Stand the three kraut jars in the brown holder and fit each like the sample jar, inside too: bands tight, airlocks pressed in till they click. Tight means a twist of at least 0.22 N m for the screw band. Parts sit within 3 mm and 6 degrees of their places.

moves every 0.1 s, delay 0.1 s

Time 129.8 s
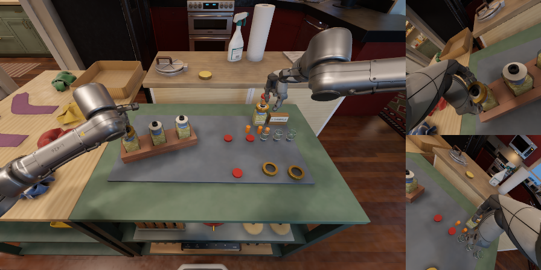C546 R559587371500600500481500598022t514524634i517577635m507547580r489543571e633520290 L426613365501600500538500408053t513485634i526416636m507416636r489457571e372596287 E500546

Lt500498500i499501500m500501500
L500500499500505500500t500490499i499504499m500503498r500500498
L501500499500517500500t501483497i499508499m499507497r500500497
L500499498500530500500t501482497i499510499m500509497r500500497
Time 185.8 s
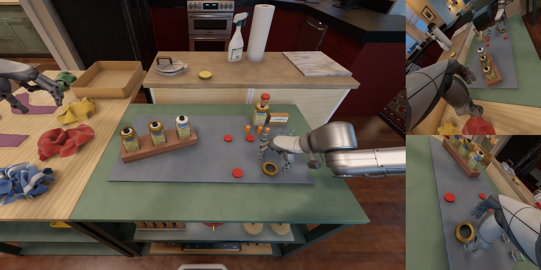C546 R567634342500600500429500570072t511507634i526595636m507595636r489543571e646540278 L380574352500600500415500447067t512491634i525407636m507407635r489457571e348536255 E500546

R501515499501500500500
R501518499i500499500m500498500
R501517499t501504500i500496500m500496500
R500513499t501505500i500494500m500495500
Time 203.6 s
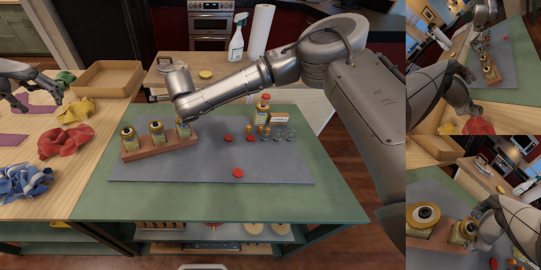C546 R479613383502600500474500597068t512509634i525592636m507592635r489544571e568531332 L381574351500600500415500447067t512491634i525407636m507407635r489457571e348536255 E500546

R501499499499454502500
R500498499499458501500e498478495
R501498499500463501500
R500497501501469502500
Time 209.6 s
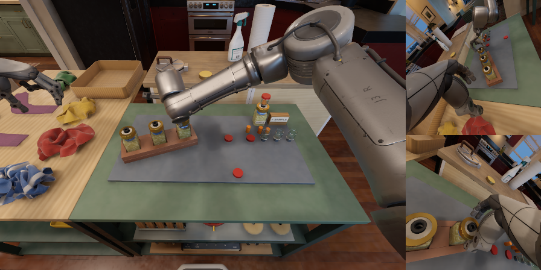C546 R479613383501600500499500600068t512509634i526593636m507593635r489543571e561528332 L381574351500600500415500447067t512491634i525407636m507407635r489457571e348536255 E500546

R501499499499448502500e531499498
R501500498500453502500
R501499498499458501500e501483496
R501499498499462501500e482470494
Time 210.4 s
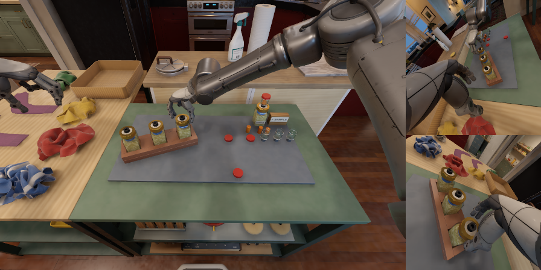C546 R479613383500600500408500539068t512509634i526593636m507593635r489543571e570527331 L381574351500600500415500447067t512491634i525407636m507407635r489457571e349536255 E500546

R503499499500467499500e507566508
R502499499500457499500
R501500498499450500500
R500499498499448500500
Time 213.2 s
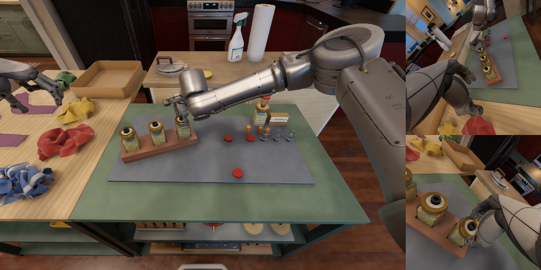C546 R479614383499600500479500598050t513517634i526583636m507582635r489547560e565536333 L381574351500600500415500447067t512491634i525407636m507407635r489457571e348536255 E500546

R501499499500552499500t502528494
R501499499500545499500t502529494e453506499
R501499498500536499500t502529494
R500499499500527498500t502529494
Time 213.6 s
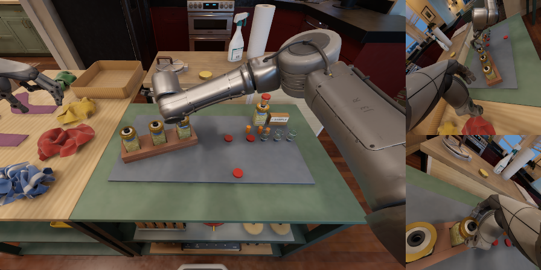C546 R479614383499600500541501591050t513516634i526582636m507582635r489547560e552538333 L381574351500600500415500447067t512491634i525407636m507407635r489457571e349536255 E500546

R499499500500521498500t502529494i498486497
R499499501500519499500t502529493
R499499501500516500500t502529493
R500499500t502530494i498488498
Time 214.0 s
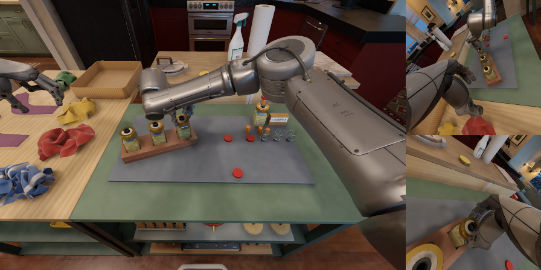C546 R479615384500600500570500571050t513515634i527581635m508583635r489547560e540541332 L381575351500600500415500447067t512491634i525407636m507407635r489457571e348536255 E500546

Rt502530494
R501499498500502500500t502530494
R501499499t502530494
R501499499t502530494
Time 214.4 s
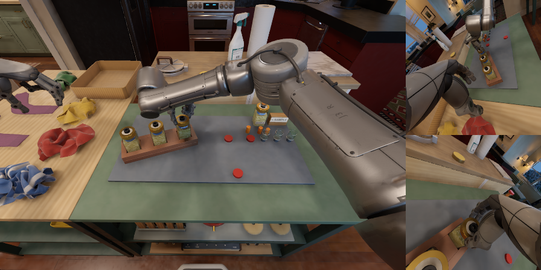C546 R478615384500600500573500568050t513516634i527580635m508583635r489547560e540541332 L381575351500600500415500447067t512491634i525407636m507407635r489457571e348536255 E500546

Rt501517498i498494499m499492498
Rt500502500i500499500m500499500
Rt500499500i500501500m500501500
hold
Rt500500499i500501500m500501500
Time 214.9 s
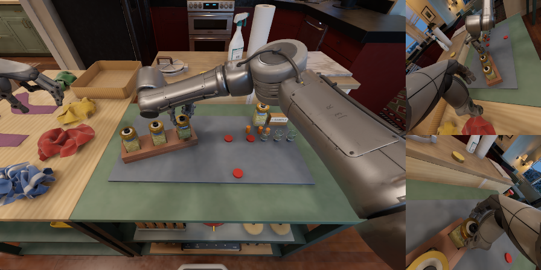C546 R479615384500600500574500567054t512513634i527582635m508585636r489547560e540541332 L381575351500600500415500447067t512491634i525407636m507407635r489457571e349536255 E500546

Ri500501500
Rt499496500i500505500m500504500
Rt499494500i499510500m499508500r500498505
Ri499510500r500497507
Rt500498500i499506500r500497507
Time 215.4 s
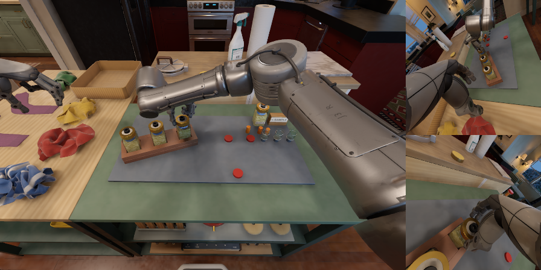C546 R479615384500600500574500567067t512508634i526591636m507592636r489545565e540541332 L381575351500600500415500447067t512491634i525407636m507407635r489457571e349536255 E500546

Rt500501500r500499506
hold
R501495499e495497499
R501487499r500500501e497490498
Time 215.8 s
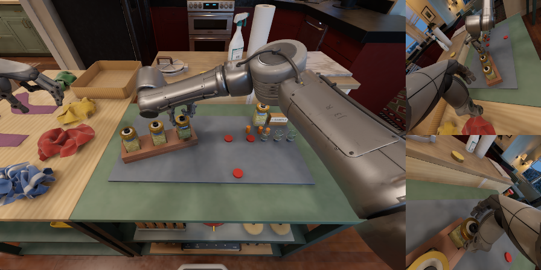C546 R479614384500600500574500567068t512509634i526593636m507593636r489544570e539540331 L381574351500600500415500447067t512491634i525407636m507407635r489457571e349536255 E500546

R503474499t501504501i500497500m500497500
R507461499t501506501i500495500m500495500
R519460498t501505500m500495500
R537471498t501503500i500495500m500495500
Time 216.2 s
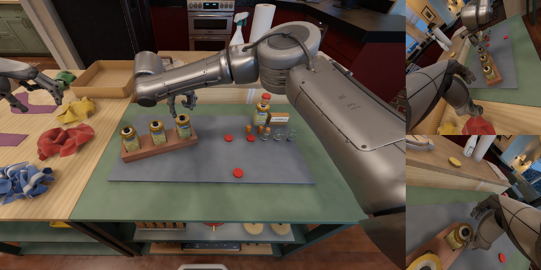C546 R482600384500600500574500567059t513514634i526588636m507589636r489544571e544531331 L381574351500600500415500447067t512491634i525407636m507407635r489457571e349536255 E500546

R551486499t501503500i500495500m500495500e546487502
R558500499t500501500i500499500m500499500e550493501
R558508498t501510499i499496500m500495499r500500499e549499499
R557512498499499499500t500501500i500499500m500499500r500500501e548504497
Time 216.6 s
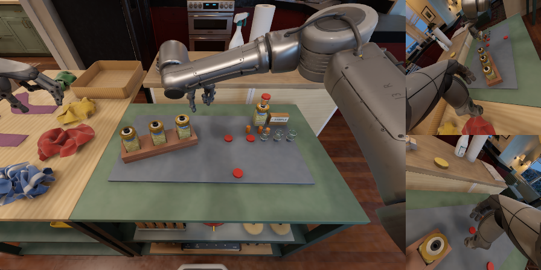C546 R504599384499600500574500567051t513518634i526585636m507585635r489544571e565527331 L381574351500600500415500447067t512491634i525407636m507407635r489457571e348536255 E500546

R557512498t500505499i500496499m500496499r500499500e548504494
R558512498t500497500i500501500m500501500r500500501e546504492
R557513498500500500500i500501500e547505489
R557513498e545505487
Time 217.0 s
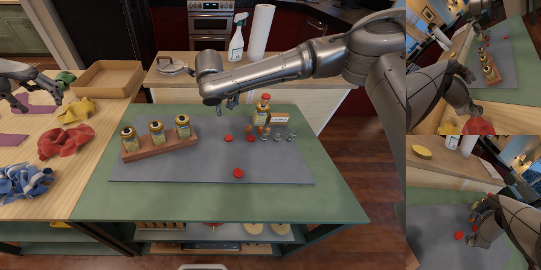C546 R527604383500600500573500568048t513519634i526583635m507583635r489543571e586529328 L381574351500600500415500447067t512491634i525407636m507407635r489457571e348536255 E500546

R557512498e543505485
R557512498e541505483
R556513498e540506481
R557513498500499500500e539506479
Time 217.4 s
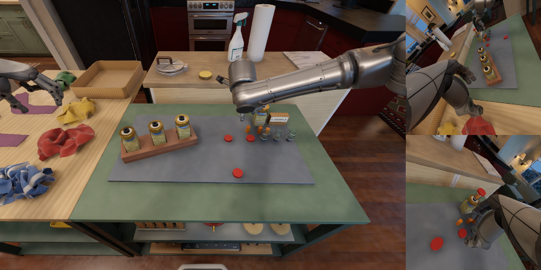C546 R551610383500600500573500568049t513518634i526583635m507584635r489544572e605530320 L380574351500600500415500447067t512491634i525407636m507407635r489457571e348536255 E500546

R557512498e537506478
R557512498e535507477
R557512498e531506477
R557513498e528505477
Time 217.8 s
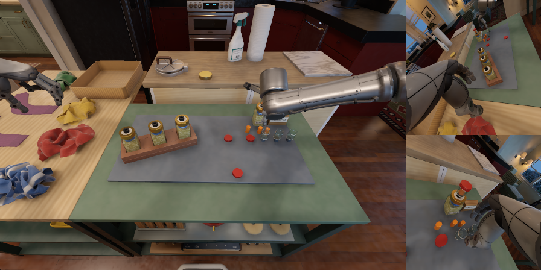C546 R571615383500600500572500569049t513518634i526583635m507584635r489544572e616532313 L380574351500600500415500447067t512491634i525407636m507407635r489457571e348536255 E500546

R556512498
R553512498
R546510498
R534507498
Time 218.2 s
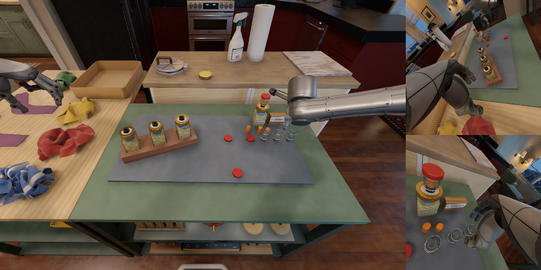C546 R596621382500600500573500569049t513518634i526584635m507584635r489544572e630535300 L380574351500600500415500447067t512491634i525407636m507407635r489457571e348536255 E500546

R520504498500499500500
R509501499
hold
hold
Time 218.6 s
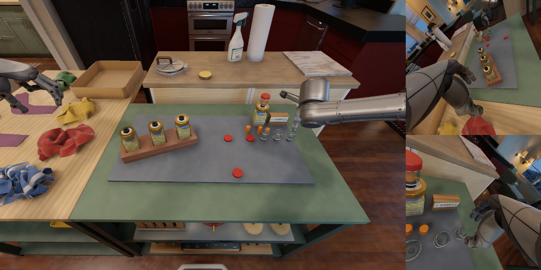C546 R601622382500600500572500570049t513518634i526584635m507584635r489544572e632535298 L380574352500600500415500447067t512491634i525407636m507407635r489457571e348536255 E500546

hold
R500505499e497501504
R500512500501501500500e496505506
R500518500
R500521500t500502500i500498500m500498500
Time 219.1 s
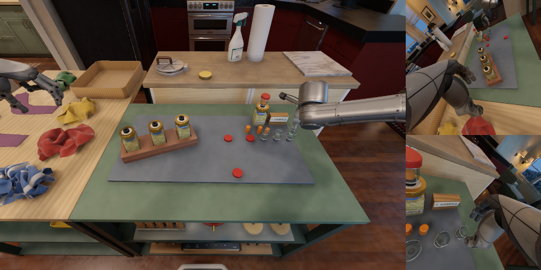C546 R601625382500600500572500569049t513518634i526584635m507584635r489544572e632537299 L380574352500600500415500447067t512491634i525407636m507407635r489457571e348536255 E500546

R501519499t501505500i500495500m500495500
R501515499t500505500i500498500m500498500r500500499
R500509498t500500501i500499500r500500499
R500503499t500502500i500497500m500497500r500499500
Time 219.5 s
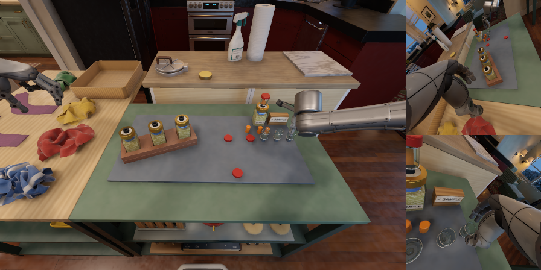C546 R601633382500600500573500569042t514522634i526580635m507580635r489544571e631541300 L380574351500600500415500447067t512491634i525407636m507407635r489457571e348536255 E500546

Rt501505500i500493500m500493500r500500501
R501500499t501509500i500490500m500490500
Rt501504500i500495500m500495500
Rt501504500i500495500m500495500
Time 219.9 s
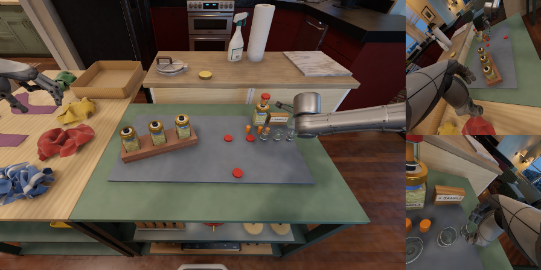C546 R601633382500600500572500569031t515526634i526574635m507574635r489543572e631541300 L380574351500600500415500447067t512491634i525407636m507407635r489457571e348536255 E500546

Rt500505498m500498499r500500499
Rt501514496i499494498m499494497r500500497
R500498499t502522493i498491496m499491496
R500493499t502521494i498490497r500500497
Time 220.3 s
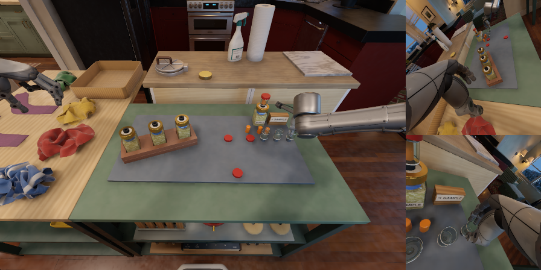C546 R601633382500600500572500569026t515529634i526571636m507572635r489544571e631542300 L380574351500600500415500447067t512491634i525407636m507407635r489457571e348536255 E500546

R500486499t501521494i499489497m500490497r500500497
R501480499t501520494r500500497
R501476499t501520494r500500497e500487498
R500477499t501520494r500500497e499485498
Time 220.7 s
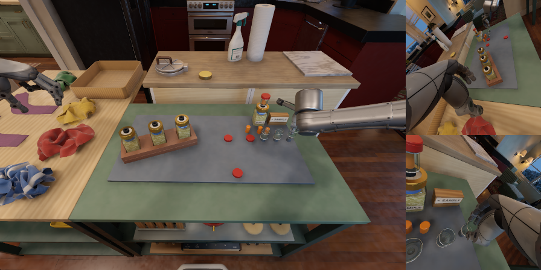C546 R601627382500600501572500569024t515530633i526570635m507571635r489544566e632537299 L380574351500600500415500447067t512491634i525407636m507407635r489457571e348536255 E500546

R500480499t501520494r500501497
R500488499t501520494r500501497
Rt501520494
Rt501520494r500501498
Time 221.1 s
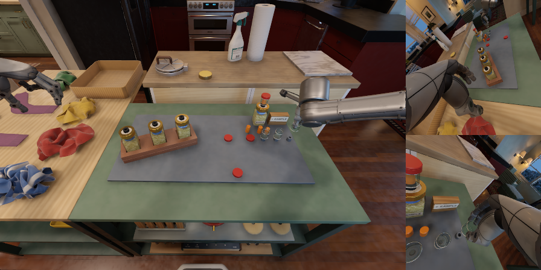C546 R601620382500600501572500569024t515530633i526570635m507571635r489545562e632534298 L380574352500600500415500447067t512491634i525407636m507407635r489457571e348536255 E500546

Rt501520494
Rt501520494r500501499
Rt501520494r500501499
R498496499t501520494
R493489499t501520494
R482482499500499500500t501520494
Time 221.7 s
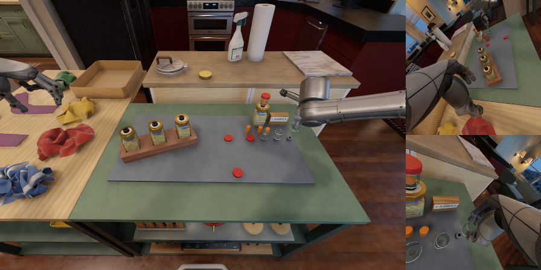C546 R600620382500600500573500569024t515530633i526570635m507571635r489546560e632534298 L380574351500600500415500447067t512491634i525407636m507407635r489457571e348536255 E500546

R469475499500498500500t501520494
R457476499500498499500t501520494
R449481500500498499500t501520494e476492524
R445487500500497500500t501520494e471493527
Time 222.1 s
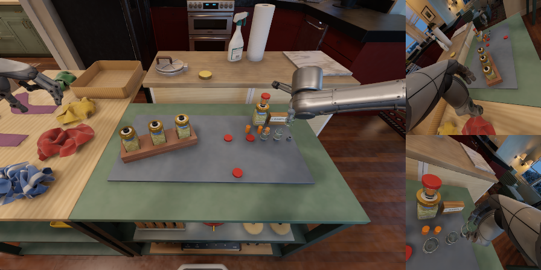C546 R586611382501600501571499571024t515530633i526570635m507571635r489546560e625530304 L380574352500600500415500447067t512491634i525407636m507407635r489457571e348536255 E500546

R444489500500497500500t501520494e469495527
R444490498500497500500t501520494e468498526
R444490499501497500500t500520494e464497526
R444490499501497499500t500520494
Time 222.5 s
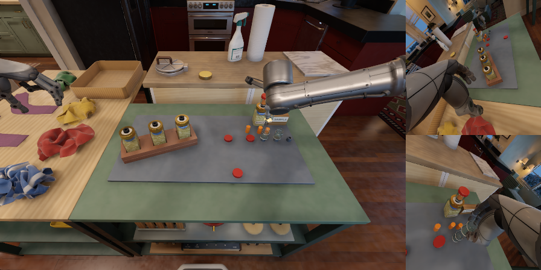C546 R562607382501600501568498573024t515530633i526570635m507571635r489546560e612528314 L380574351500600500415500447067t512491634i525407636m507407635r489457571e348536255 E500546

R444490499500497499500t500520494i497489497
R444489499500497500500t500520494
R444490499t500520494e457496520
R445490499500498500500t500520494e455496518
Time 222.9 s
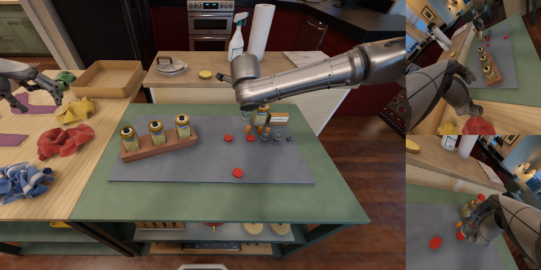C546 R538602383502600502565497576024t515530634i525570635m507571635r489546560e596526324 L380574351500600500415500447067t512491634i525407636m507407635r489457571e348536255 E500546

R444489499501497500500t500520494e453497516
R445490498501497500500t500520494e451499514
R444490499501497500500t500520494e451499511
R445490499501497500500t500520494e450501509
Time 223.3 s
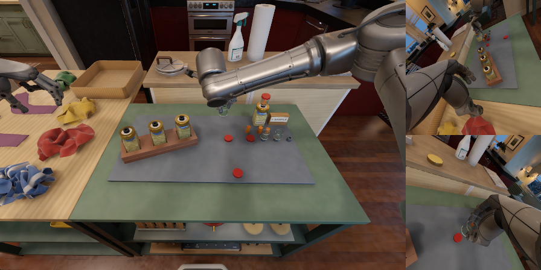C546 R515599383502600502562497578024t515530634i525570635m507571635r489546560e576525329 L381574351500600500415500447067t512491634i525407636m507407635r489457571e348536255 E500546

R444489499501497500500t500520494e449501506
R446491499501497500500t500520494e449503504
R448493498501497500500t500520494e451503501
R457497498t499520494
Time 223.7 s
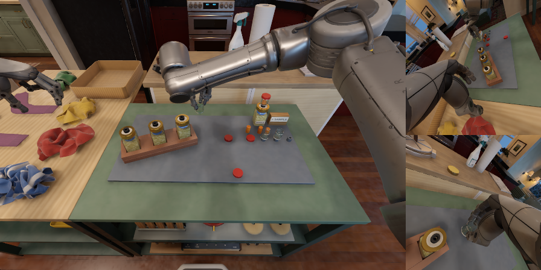C546 R494595383503600503559496580024t515530634i525570635m507571635r489546560e560525331 L381574351500600500415500447067t512491634i525407636m507407635r489457571e348536255 E500546

R469499499501498501500t499520494
R483500499t499520494
R494500499t499520494
R500499499t499520494
